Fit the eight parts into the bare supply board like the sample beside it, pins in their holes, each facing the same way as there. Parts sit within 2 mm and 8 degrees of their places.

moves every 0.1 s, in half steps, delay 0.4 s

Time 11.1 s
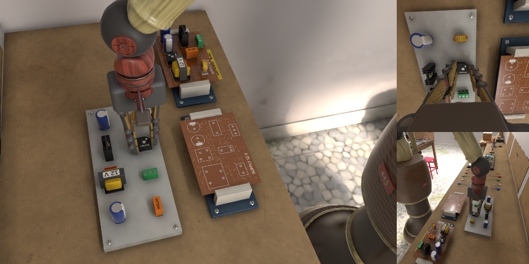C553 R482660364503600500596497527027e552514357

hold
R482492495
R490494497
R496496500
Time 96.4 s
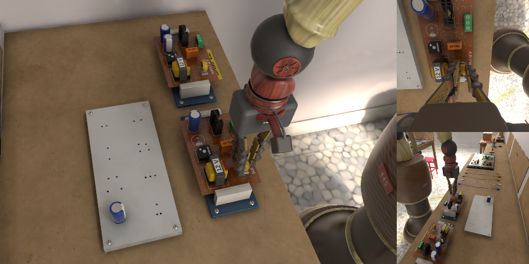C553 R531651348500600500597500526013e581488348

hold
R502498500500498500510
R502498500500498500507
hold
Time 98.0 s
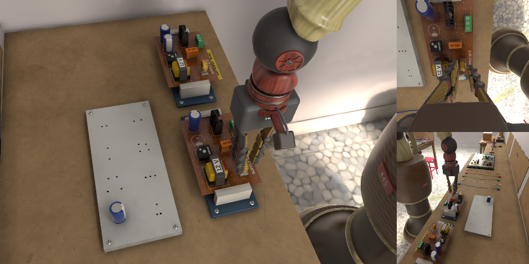C553 R531646348500600501596500526020e585485348

R400496459500422500500
R396496456500418502500
R396494456500416502500
R396494456500416500500
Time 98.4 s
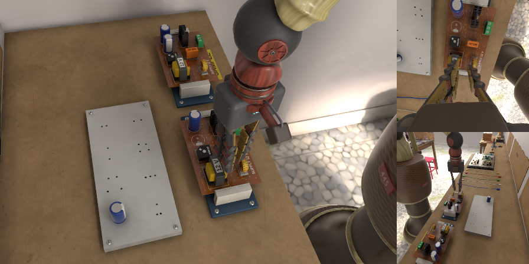C553 R521642344500600501586500551020e582486346

R396494458500418502500
R404498463500424502500
R420498468500436502500
R443508477498454502500
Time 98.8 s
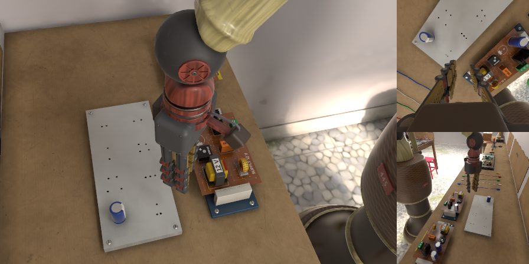C553 R499642334500600501541499591035e570494341

R471524488498474502500
R490534497500488502500
R498528500
R502516502
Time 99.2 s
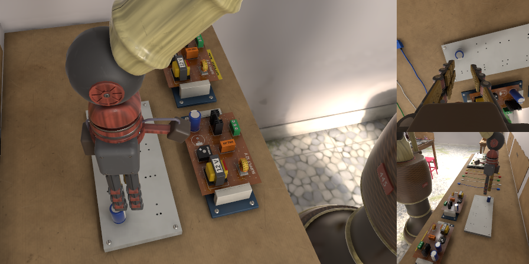C553 R478643325501600501487499599037e559505336

hold
hold
R502496502
hold
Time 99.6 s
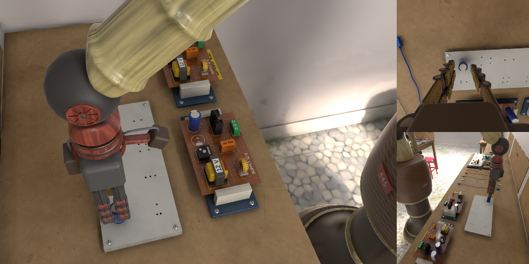C553 R473649323500600501474499597037e555511335

hold
hold
R502496504
hold
hold
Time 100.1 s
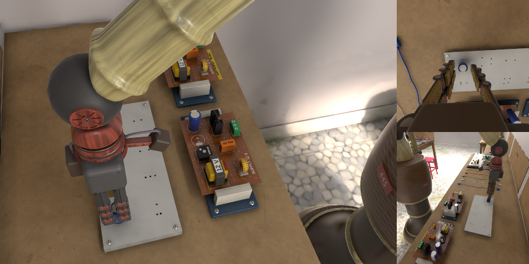C553 R473650323500600501474499597037e555512335

hold
R504506502
R506516502
R506522502
R502520502500500500480
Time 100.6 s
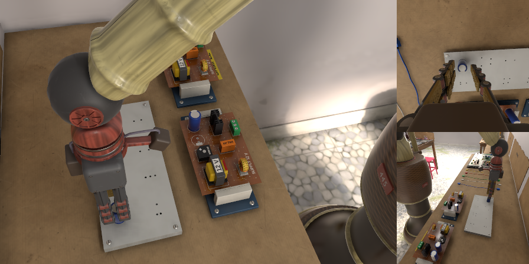C553 R473650324500600501474499597037e555512335

R502514502
R502508502
hold
R502498502
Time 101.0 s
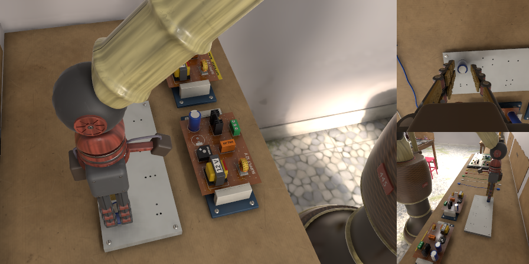C553 R474654324500600501474499597037e554514335

hold
hold
hold
R502496502498500502493
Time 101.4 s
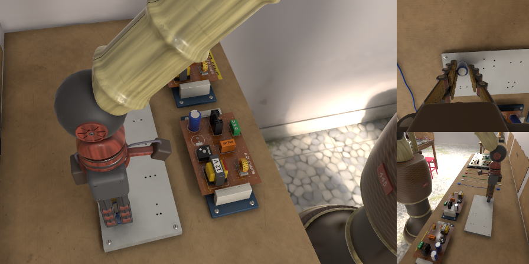C553 R474656324500600501474499597024e553516335

R502496502498500502504
R502496502500500500500
hold
hold
R502486502
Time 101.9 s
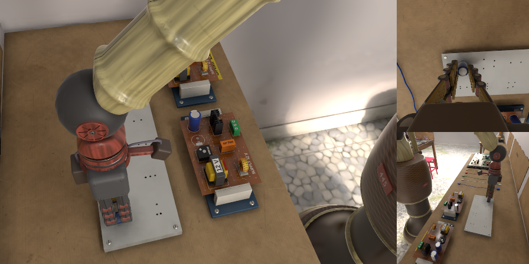C553 R474656324500600500474500597023e553516335

R504472502
R508452506500504500500
R513444513500512500500
R526456531500532500500
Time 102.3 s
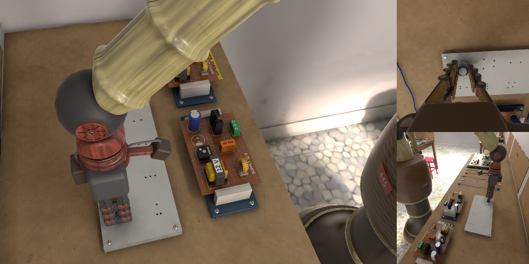C553 R474656324500600501474499597023e553516335

R543478550498552500500
R560492567498572500500
R570496580500586500500
R576498584500592498500
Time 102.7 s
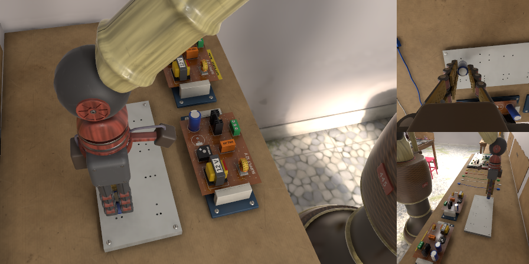C553 R475647326499600501481499598023e556510336

R578498584500592498500
R576498584500592500500
R574498582500590500500
R564498572500578498500
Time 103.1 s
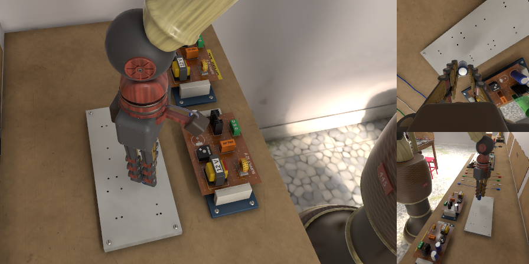C553 R488646341499600500537500593023e563501343

R551498557500564498500
R532504536500540498500
R517506517500520500500
R506506506502508500500
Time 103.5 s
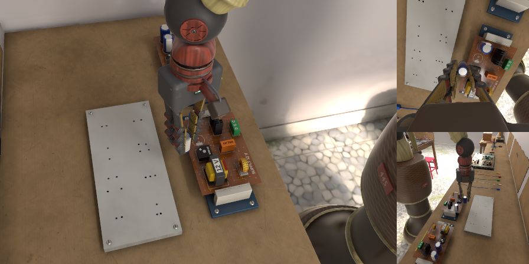C553 R504646358499600500587501550023e571494353

R502504502
hold
hold
hold
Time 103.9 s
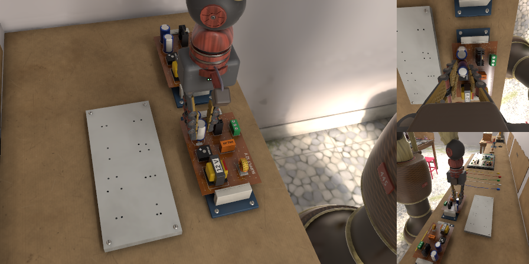C553 R510647365500600500597500525023e574493357

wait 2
R502498498500498500500
R502502498500496500500
R502504498
R502506500
